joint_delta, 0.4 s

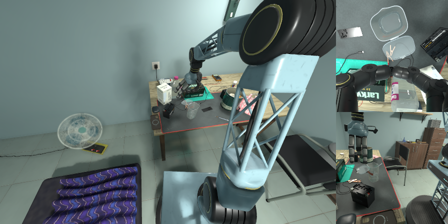R joints 5 22 14 99 -7 56 -92, 712 56 960, 5 -1 -100, -23 97 -3, 1, tips 0 -14 158, 30 109 169, 0 11 161, -30 108 169. Torso joints 347. Base. Head 2 48. Camera 19 206 1496, 67 2 -74, 3 -100 0

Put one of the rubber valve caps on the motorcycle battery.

R445567559473412529337499t500503499i500500501m500496498r500500500 B500500500 E500500
